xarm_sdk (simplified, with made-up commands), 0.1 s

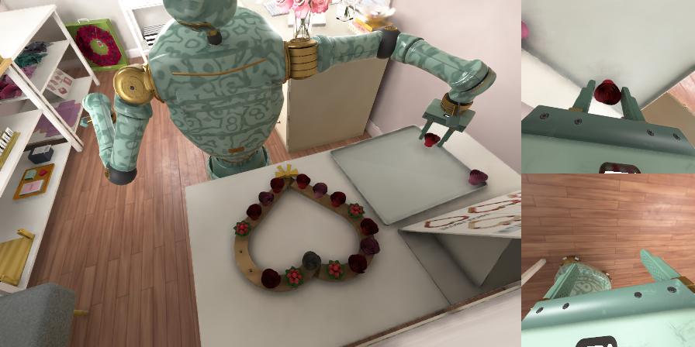R -88 -485 698, -17 -6 -98, -93 -32 19, 110. L 358 623 827, -1 -1 -100, -81 -59 1, 46. Base. Camera 833 1 1398, -63 8 -77, 20 98 -6
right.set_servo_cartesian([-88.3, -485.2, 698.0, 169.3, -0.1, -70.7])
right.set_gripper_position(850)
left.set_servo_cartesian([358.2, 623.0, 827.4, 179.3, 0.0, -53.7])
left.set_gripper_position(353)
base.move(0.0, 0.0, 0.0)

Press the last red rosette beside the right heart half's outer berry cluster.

right.set_servo_cartesian([-88.3, -485.4, 697.9, 169.3, 0.0, -70.7])
left.set_servo_cartesian([362.6, 611.2, 865.3, 179.4, 0.0, -53.7])
left.set_gripper_position(261)
